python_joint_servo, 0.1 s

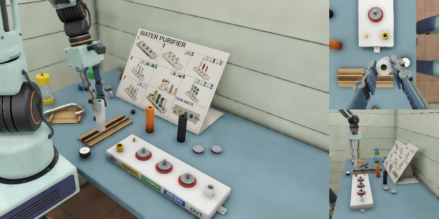R joints -48 2 -17 133 -18 54 115, 310 83 1017, 2 -29 -96, -96 -29 6, 29. Torso joints 378. Base. Camera -151 -564 1471, 66 54 -52, 66 -75 4
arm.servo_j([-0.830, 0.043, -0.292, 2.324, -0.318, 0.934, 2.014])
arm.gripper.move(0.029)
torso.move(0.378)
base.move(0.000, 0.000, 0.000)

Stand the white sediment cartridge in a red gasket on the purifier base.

arm.servo_j([-0.746, -0.017, -0.357, 2.333, -0.369, 0.946, 1.893])
arm.gripper.move(0.022)
